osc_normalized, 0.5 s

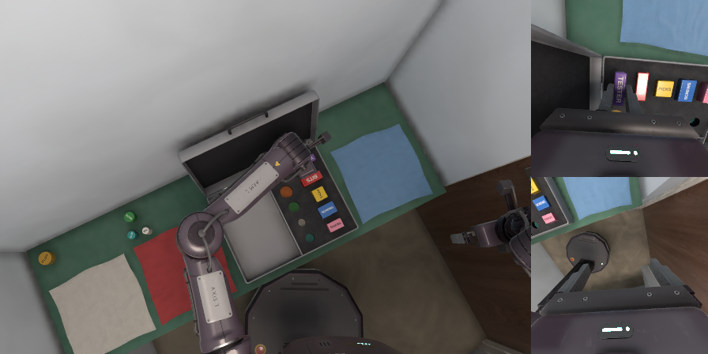R 389 -330 1133, 0 0 -100, 26 -97 0, 110. L 604 61 906, 12 -23 -97, -89 -45 0, 19. Base. Camera 335 175 2110, 18 0 -98, 2 -100 0

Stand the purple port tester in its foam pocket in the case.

[-0.002, 0.004, 0.002, 0.000, 0.000, 0.000, -1.00, 0.004, 0.000, -0.123, 0.000, 0.000, 0.000, 0.68, 0.000, 0.000, 0.000]
